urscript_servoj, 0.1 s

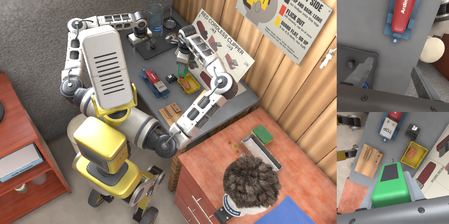R joints 123 19 -109 85 -59 87 -44, 455 -59 253, 0 0 -100, 97 24 0, 42. L joints 102 39 -104 81 100 -85 -74, 519 223 132, 0 0 -100, -91 41 0, 76. Torso joints 363. Base. Camera -422 -445 1383, 47 24 -85, 52 -85 5
servoj([2.1438, 0.3273, -1.8937, 1.4807, -1.0273, 1.5153, -0.7668]) # right
rq_move(158) # right
servoj([1.7760, 0.6856, -1.8117, 1.4224, 1.7442, -1.4863, -1.2853]) # left
rq_move(79) # left
set_torso([0.363])
set_base([0.000, 0.000, 0.0000])

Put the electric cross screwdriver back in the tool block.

servoj([2.1284, 0.3739, -1.8736, 1.4910, -1.0521, 1.5435, -0.9383]) # right
rq_move(181) # right
servoj([1.7760, 0.6862, -1.8118, 1.4234, 1.7438, -1.4860, -1.2849]) # left
set_base([0.000, 0.000, 0.0002])
